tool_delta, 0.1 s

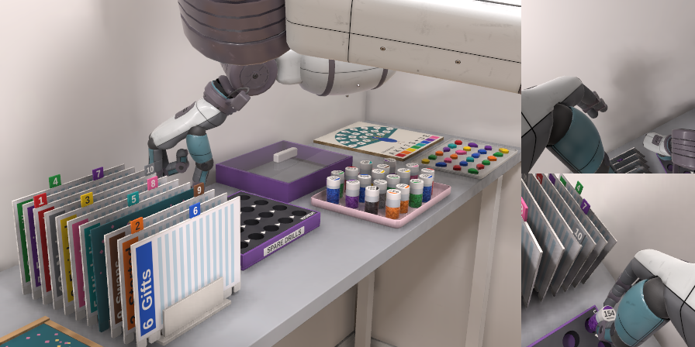R -138 438 1151, 0 100 0, -100 0 8, 9, tips 22 37 153, 24 78 154, 9 55 79. L -91 0 1068, 0 100 0, 82 0 -57, 119, tips 22 14 152, 30 -130 154, 6 -130 154. Camera 1325, 0 33 94, 100 0 0

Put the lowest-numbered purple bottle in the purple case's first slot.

R501499505500500500491t501515495i502485495m500500500 L501500500
